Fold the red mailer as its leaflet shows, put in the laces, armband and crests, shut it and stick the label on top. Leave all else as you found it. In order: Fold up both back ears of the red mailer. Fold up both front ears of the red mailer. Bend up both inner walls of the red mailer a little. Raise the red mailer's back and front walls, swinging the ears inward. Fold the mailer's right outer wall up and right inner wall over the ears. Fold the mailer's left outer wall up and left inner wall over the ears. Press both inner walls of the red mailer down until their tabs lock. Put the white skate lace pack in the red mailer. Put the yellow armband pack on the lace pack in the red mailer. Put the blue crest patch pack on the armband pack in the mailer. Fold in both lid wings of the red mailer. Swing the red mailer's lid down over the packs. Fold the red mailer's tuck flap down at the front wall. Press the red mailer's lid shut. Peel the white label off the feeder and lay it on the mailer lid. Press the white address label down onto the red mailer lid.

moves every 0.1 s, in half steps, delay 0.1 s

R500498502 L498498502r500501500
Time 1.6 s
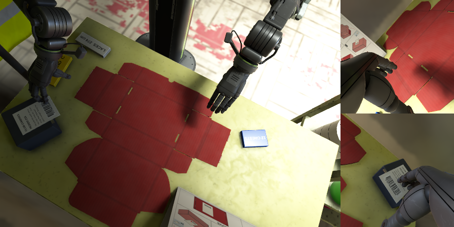C570 R428652323500600500444500417081t513490603i518589604m503590605r489590602l476588586e397598404 L549651322500600500556500583080t513510603i518411604m503411605r489410602l476412586e602621403

R504494504t500506501i500494501m500494500r500494500l500496502 L474494497504502502500t500494501i500506501m500506500r500506500l500504502
R513488509t500511501i500489501m500488500r500488500l500491504e501484494 L434488487511506507500t500489501i500511501m500512500r500512500l500509504
R521486512t500511501i500487501m500488500r500488500e503480492 L399482476515510509500t500489501i500513501m500512500r500512500e500478383
R527486513t500512500i500489500m500488500r500489500e505476489 L379482472517510508500t500488500i500511500m500512500r500512500e504446357
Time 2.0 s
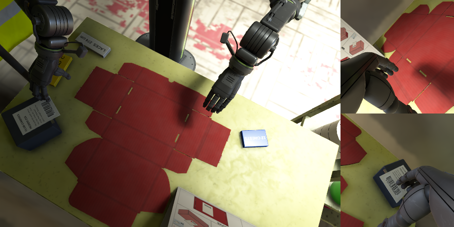C570 R429651323500600500444500417071t513497605i518580606m503581605r489581602l476582589e397597404 L543650321498600504558498582070t513503605i518420606m503419605r489419602l476418589e602621398

R529486513t500511500i500489500m500488500r500488500l501493502e507476489 L370482471515508509500t500489500i500511500m500512500r500512500l501507503e497428348
R532486515t500512500i500489500m500488500r500488500l501489502e507476489 L368484471513508507500t500488500i500511500m500512500r500512500l501511502e480420343
R527488513t500506500i500498500m500499500r500494500l500491502e509478489 L381486474511506507500t500494500i500502500m500501500r500505500e472424360
R525490512t501521497i500491499m500495499r500495500l500492501e507482489 L399488480t501479497i500509499m500505499r500505500l500509500e466420381
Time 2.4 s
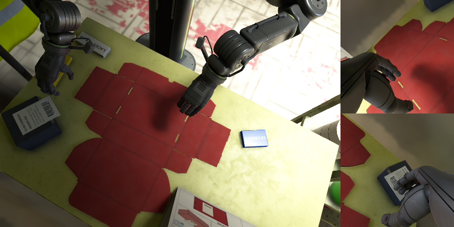C570 R434649325500600500444500417044t513511605i518567606m503567605r490567602l477571591e398593402 L522647316494599513562494578043t513489605i518433606m503433605r490433602l477429592e601612374

R521492510t500502500i500497500m500496500e507486491 L418490484504502504500t500498500i500503500m500504500l499501500e464414399
R519490510t500503500m500498500e507486493 L430490483504500504500t500497500m500502500l500502500e462448421
R521490512t500494501m500498500e507484491 L421490478t499506501m500502500l500501500e437532438
R525490514e509480489 L401488474504500504500m500501500l500502500e408594441
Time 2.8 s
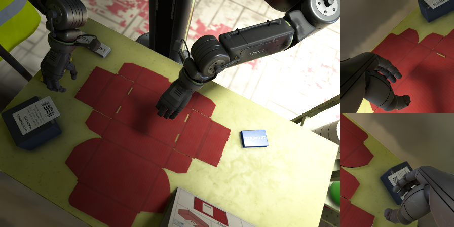C570 R438647326500600500444500417034t513518604i518563606m503565605r490564602l477566592e399590401 L508646312493598516563492577034t513482604i518437606m503435605r490436602l477433592e596599356

R529490513t500498500e513478489 L375484474504502502500t500502500e380600430
R529488513e513476487 L363480476e370566423
R530490515e515476486 L359478476502502500500e367528421
R530488515e515474486 L361476476502500498500e372502425
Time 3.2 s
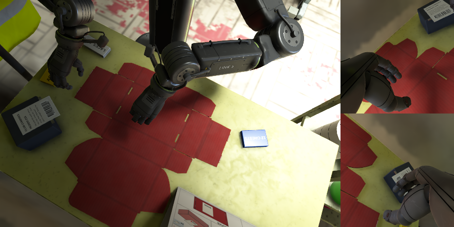C570 R443646328500600500444500417036t513515604i518564606m503564605r490564602l477566592e400587399 L489645307493598519563489577035t513485604i518436606m503437605r490436602l477434592e579613345

R534488517e517474486 L363476478500498498500e372484430
R534488515e519474486 L365476477498496496500e373468436
R534488515e519476486 L365474481496494496500e372454445
R532488515e519476488 L366472483495492494500e371444453
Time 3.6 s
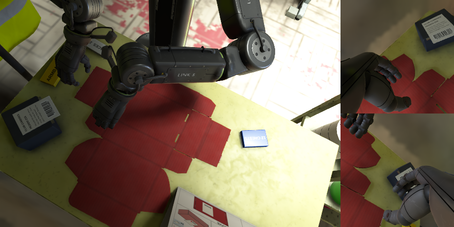C570 R448644330500600500444500417036t513515604i518564606m503564605r490564602l477566592e403582397 L467642303495598521562487577035t513485604i518436606m503437605r490436602l477435592e558612333

R532488515e519476488 L366468487493490493500e365432461
R532488515e521474488 L366464491491488491500e360422472
R532488515e521474488 L374456505486484485500e360410484
R530490515e521476488 L387448515484478482500e359398496
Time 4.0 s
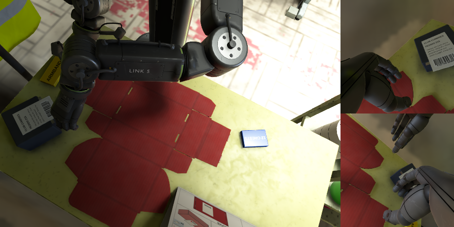C570 R453643332500600500444500417036t513515604i518564606m503564605r490564602l477566592e406578395 L445637301499598518558486581035t513485604i518436606m503437605r490436602l477435592e537602326

R521492512e515482492 L421456518484480485500e396418504
R513496509 L457470512489488491500
hold
hold
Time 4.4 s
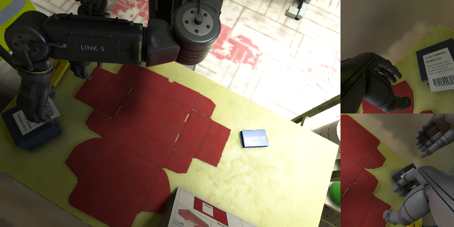C570 R456642334500600500444500417036t513515604i518564606m503564605r490564602l477566592e409575394 L433631302506599511549488587035t513485604i518436606m503437605r490436602l477435592e519588326

hold
hold
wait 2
R500496504 L501498506
hold
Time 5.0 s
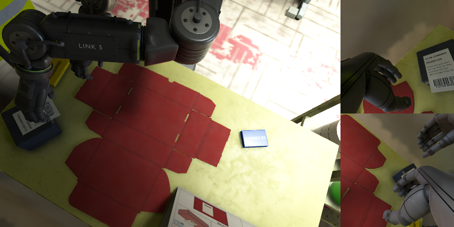C570 R457642334500600500444500417036t513515604i518564606m503564605r490564602l477566592e409575394 L433631302506599510549488587035t513485604i518436606m503437605r490436602l477435592e518587326

hold
R498498504
hold
hold
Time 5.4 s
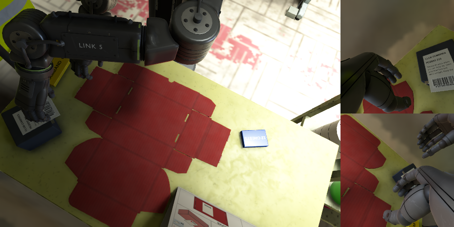C570 R457641334500600500444500417036t513515604i518564606m503564605r490564602l477566592e409575394 L433631303506599510549488587035t513485604i518436606m503437605r490436602l477435592e518587326

hold
B500501500
B498507501
B494516502
B490526502
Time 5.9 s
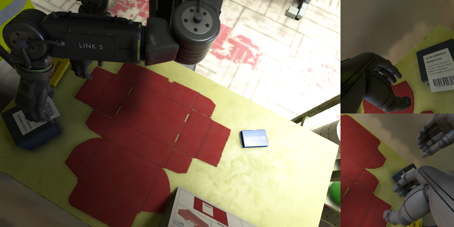C570 R457641334500600500444500417036t513515604i518564606m503564605r490564602l477566592e410575393 L434631302506599510548488587035t513485604i518436606m503437605r490436602l477435592e519587325

B487535503
B485543504
B482549505
R502500500 B480555506
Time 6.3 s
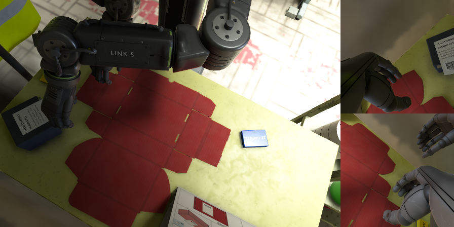C570 R473641330500600500445500417036t513515604i518564606m503564605r490564602l477566592e425574389 L450630298506599510548488587035t513485604i518436606m503437605r490436602l477435592e535587322

B479559506
L502498502 B478561506
B477563506
B477563506
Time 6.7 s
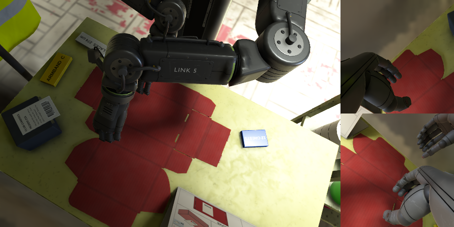C570 R502641323500600500446500416036t513515604i518564606m503564605r490564602l477566592e452575381 L479631291506599511546488588035t513485604i518436606m503437605r490436602l477435592e563587316

B478561506
B480557506
B481553505
B483547505
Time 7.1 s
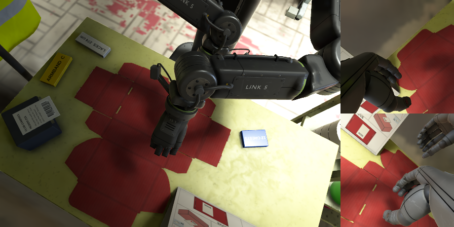C570 R532641316500600500448500415036t513515604i518564606m503564605r490564602l477566592e481575373 L510631283505599511544488589035t513485604i518436606m503437605r490436602l477435592e593587310

B486540504
B489531503
B492523502
B495514502
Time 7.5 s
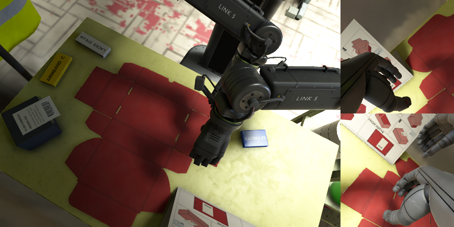C570 R552641311500600500449500414036t513515604i518564606m503564605r490564602l477566592e500575368 L530631278505599511543488589035t513485604i518436606m503437605r490436602l477435592e613587307

hold
hold
hold
hold
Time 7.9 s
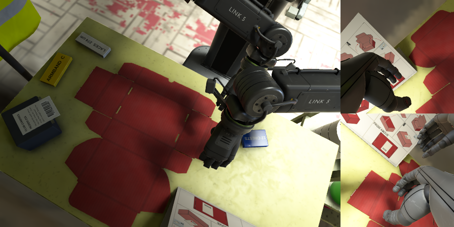C570 R556641311500600500449500414036t513515604i518564606m503564605r490564602l477566592e504575367 L534631278505599511543488589035t513485604i518436606m503437605r490436602l477435592e617587306

hold
hold
hold
hold
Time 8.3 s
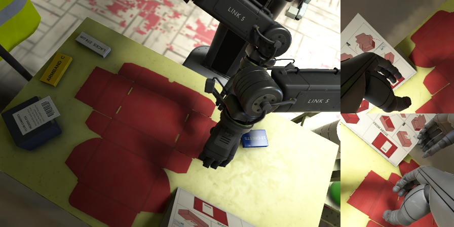C570 R556641311500600500449500414036t513515604i518564606m503564605r490564602l477566592e504575367 L534631278505599511543488589035t513485604i518436606m503437605r490436602l477435592e617587306

hold
R500504502 L500504502
R500516502e500518500 L500514502e496518500
R500532502e500536500 L500532502e496536500
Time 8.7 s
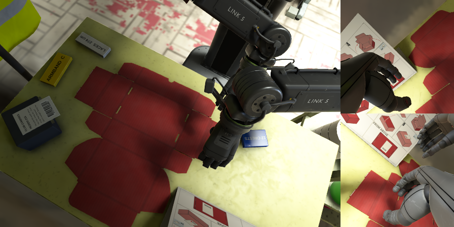C570 R556642311500600500449500414036t513515604i518564606m503564605r490564602l477566592e504575367 L534631278505599511543488589035t513485604i518436606m503437605r490436602l477435592e617587306

R500550502e500552500 L500550504e496552500
R500562502e500564500 L500562502e498562500
R500568502e500568498 L500568502e498566500
R500566504e500566500 L500566502e498564500
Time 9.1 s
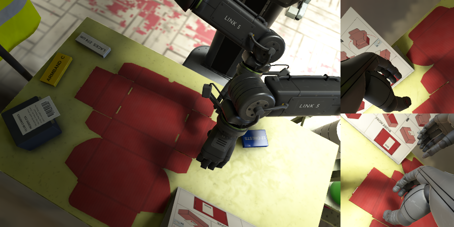C570 R556649310500600500449500414036t513515604i518564606m503564605r490564602l477566592e505582367 L534638278505599511543488589035t513485604i518436606m503437605r490436602l477435592e617594306

R500562504e500562500 L500562504e498562500
R500558504e500560500 L500558504e498560500
R498556502e498560500 L500556504e496560500
R498552502e498556500 L500552502e496556500
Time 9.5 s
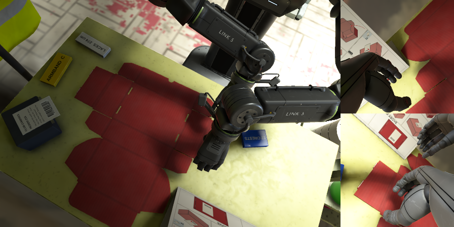C570 R556660311500600500449500414036t513515604i518564606m503564605r490564602l477566592e505592367 L534649278505599511543488589035t513485604i518436606m503437605r490436602l477435592e617605306

R498550502e498554500 L500550502e496554500
R500542502e500548500 L500542502e496548500
R500530502e498538502 L500528502e496538500
R500514502
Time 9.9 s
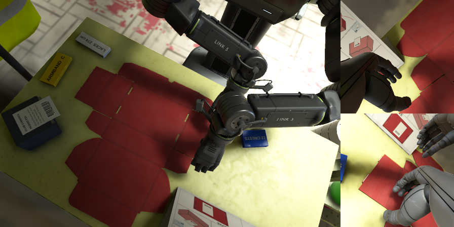C570 R556668311500600500449500414036t513515604i518564606m503564605r490564602l477566592e504601367 L534658278505599511543488589035t513485604i518436606m503437605r490436602l477435592e617614306

hold
hold
hold
R456500504502498498500e470484519 L502504498
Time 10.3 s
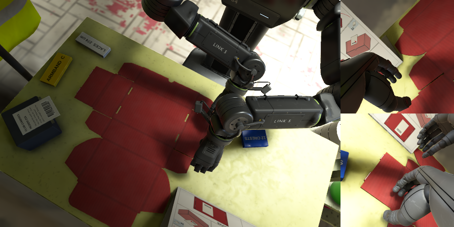C570 R556670311500600500449500414036t513515604i518564606m503564605r490564602l477566592e504603367 L534659278505599511543488589035t513485604i518436606m503437605r490436602l477435592e617616306

R410498509504496498500e436480543 L503508494e500496502
R374498511504496496500e412482561 L505512491e502492500
R363498514504496496500e407490572 L505512491e502490500
R359500512504496498500e411496575 L505514491e502490498
